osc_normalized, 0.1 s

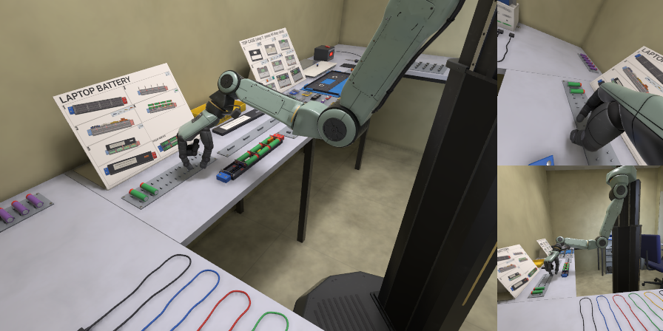R 544 -296 814, 4 12 -99, 100 8 5, 8, tips 20 36 149, 21 76 150, 8 52 89, -13 49 80. Base. Camera 509 555 1334, -13 -84 -54, -99 16 -2

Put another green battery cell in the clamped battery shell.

[0.136, 0.043, 0.000, -0.037, -0.003, 0.178, 0.85, 0.000, 0.000, 0.000, 0.000, 0.000, 0.000, 0.000, 0.000, 0.000, 0.000, 0.000, 0.000, 0.000, 0.000, 0.000]
